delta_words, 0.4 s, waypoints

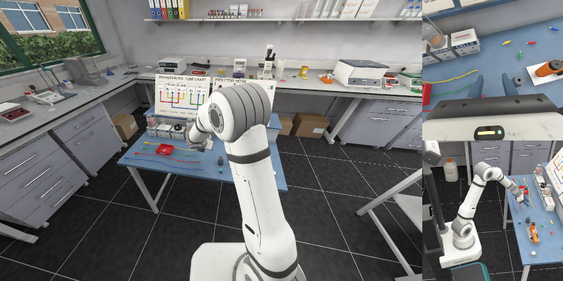R -22 558 618, 23 74 63, 93 1 -36, 42. Base. Head 0 40. Camera 1546, 0 64 77, 100 0 0

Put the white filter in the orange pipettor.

R right 151 down 2 near 41 tipnear 1 cw 13
